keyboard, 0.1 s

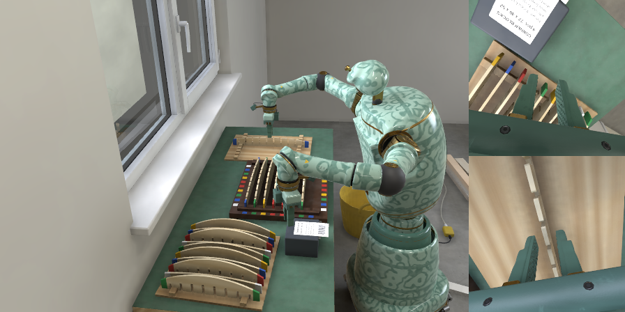R 124 923 2049, 0 100 0, 20 0 98, 25. L 124 835 1182, 1 100 -1, 20 -1 -98, 25. Base. Camera 1001, -3 45 89, 100 6 0

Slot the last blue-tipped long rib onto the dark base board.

R> f8
